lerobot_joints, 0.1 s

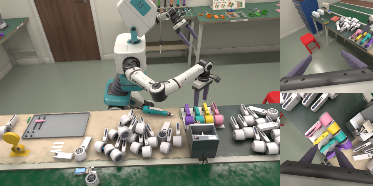R joints 98 62 -83 92 -86 103 -100, 472 -376 868, 1 0 -100, -76 -65 0, 74. L joints 108 50 -70 117 89 -78 39, 493 111 1045, 60 -38 -71, -54 -84 0, 128. Torso joints 204. Base. Camera 170 -1410 1752, -5 79 -61, 100 1 -6
{"right_j1.pos": 98.2, "right_j2.pos": 62.4, "right_j3.pos": -83.5, "right_j4.pos": 92.3, "right_j5.pos": -85.8, "right_j6.pos": 103.3, "right_j7.pos": -100.3, "right_grip.pos": 57, "left_j1.pos": 107.8, "left_j2.pos": 50.3, "left_j3.pos": -70.0, "left_j4.pos": 117.2, "left_j5.pos": 88.6, "left_j6.pos": -78.2, "left_j7.pos": 39.0, "left_grip.pos": 100, "t1.pos": 204.3, "forward.pos": 0.0, "left.pos": 0.0, "turn_left.pos": 0.0}

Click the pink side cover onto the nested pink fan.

{"right_j1.pos": 98.3, "right_j2.pos": 62.5, "right_j3.pos": -83.4, "right_j4.pos": 92.5, "right_j5.pos": -85.8, "right_j6.pos": 103.3, "right_j7.pos": -100.2, "right_grip.pos": 57, "left_j1.pos": 107.9, "left_j2.pos": 50.4, "left_j3.pos": -70.0, "left_j4.pos": 117.3, "left_j5.pos": 88.6, "left_j6.pos": -78.3, "left_j7.pos": 39.1, "left_grip.pos": 100, "t1.pos": 204.3, "forward.pos": -27.5, "left.pos": 0.0, "turn_left.pos": 0.0}
